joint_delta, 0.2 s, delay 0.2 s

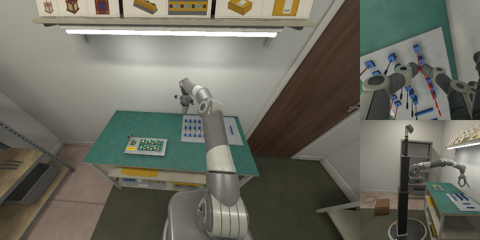R joints 11 69 34 44 -61 82 23, 840 -11 166, 10 -7 -99, 83 -54 12, 2, tips 0 -14 176, 30 100 174, 0 11 178, -30 106 172. Torso joints 825. Base. Head -7 46. Camera 21 147 896, 69 -9 -72, -12 -99 0

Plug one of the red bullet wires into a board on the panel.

R490419503649513459690499t500508496i500496502m500488495r500504497 B500500500
